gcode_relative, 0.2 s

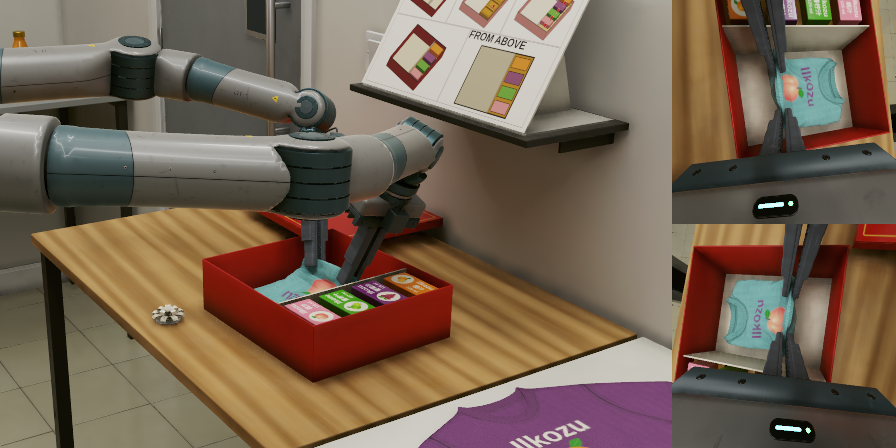R 683 -207 65, -23 34 -91, 97 5 -22, 6. L 678 -112 65, -19 -36 -91, -97 -5 23, 6. Base. Camera -214 -1501 714, 53 78 -33, 83 -55 2

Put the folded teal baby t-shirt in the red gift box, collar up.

T1 G91 G1 X10.7 Y0.5 Z-10.0 A0.0 B0.0 C0.0 S3.8
T2 G91 G1 X10.2 Y0.9 Z-10.0 A0.0 B0.0 C0.0 S5.0
